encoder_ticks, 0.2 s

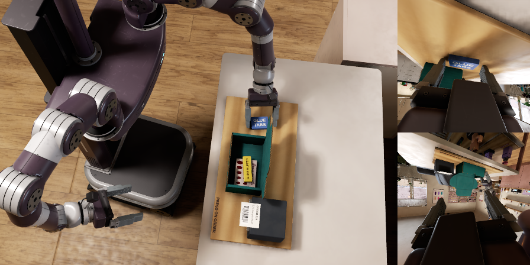R joints 96 56 13 119 -128 -63 156, 202 -359 194, 76 54 -37, -64 71 -28, 94. L joints 3 68 22 80 93 38 17, 496 76 31, 21 -61 -77, 94 34 -1, 84. Torso joints 754. Base. Camera 486 -623 1521, -12 37 -92, 95 30 0
3136,2684,2198,3399,591,1330,3820,94,2087,2822,2299,2953,3105,2484,2243,84,754,0,0,2048

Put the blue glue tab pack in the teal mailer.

3135,2684,2198,3399,591,1330,3820,94,2087,2823,2300,2951,3107,2483,2242,84,754,0,0,2048
